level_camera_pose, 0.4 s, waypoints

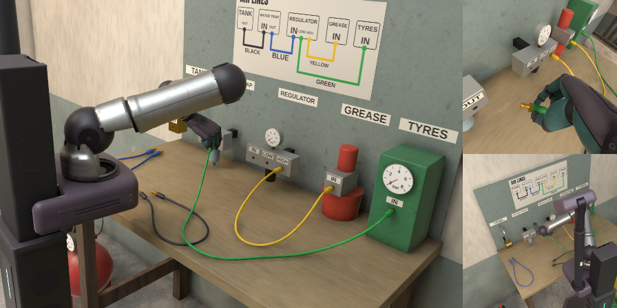R -34 539 1447, 14 93 35, 92 1 -39, 3, tips 15 34 124, 19 59 126, 7 45 62, -10 43 56, -22 42 50. Base. Camera 684, 2 36 93, 100 -6 0
R491635612514593535592501461003t500500500i500500500m500500500r500500500l500500500 B500500500

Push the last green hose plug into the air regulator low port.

R514635589522594527577500436000t505510498i498490497m500500501
